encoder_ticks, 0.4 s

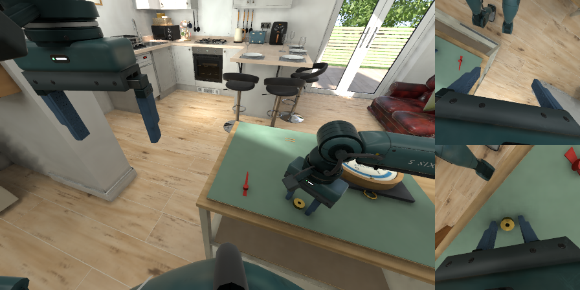R joints 92 57 -95 128 -91 86 -61, 353 -200 24, 0 0 -100, 74 67 1, 46. L joints 112 45 -66 118 -55 115 -96, 307 174 270, 0 0 -100, 0 100 0, 110. Torso joints 361. Base. Camera 115 5 410, 77 4 -63, 6 -100 0
3095,2695,964,3503,1008,3029,1353,46,3322,2565,1294,3386,1422,3358,952,110,361,0,0,2048

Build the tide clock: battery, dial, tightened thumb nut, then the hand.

3095,2696,965,3503,1008,3029,1349,2,3322,2565,1294,3386,1422,3358,952,110,361,0,0,2048
